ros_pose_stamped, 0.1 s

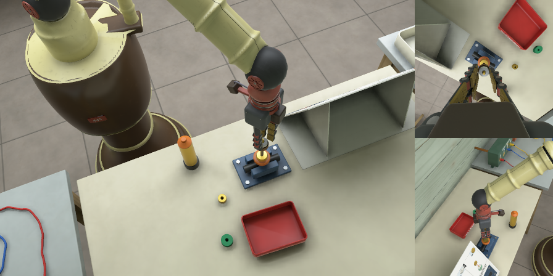R 491 505 173, 0 0 -100, 72 -69 0, 29. Camera 932 381 995, -50 -2 -87, 16 98 -11
pose: {position: {x: 0.4907, y: 0.5047, z: 0.1728}, orientation: {x: 0.919, y: 0.394, z: 0.001, w: 0.000}}
gripper: {position: 0.0288}

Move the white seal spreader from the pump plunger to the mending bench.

pose: {position: {x: 0.4906, y: 0.5046, z: 0.1729}, orientation: {x: 0.919, y: 0.394, z: 0.001, w: 0.001}}
gripper: {position: 0.0225}
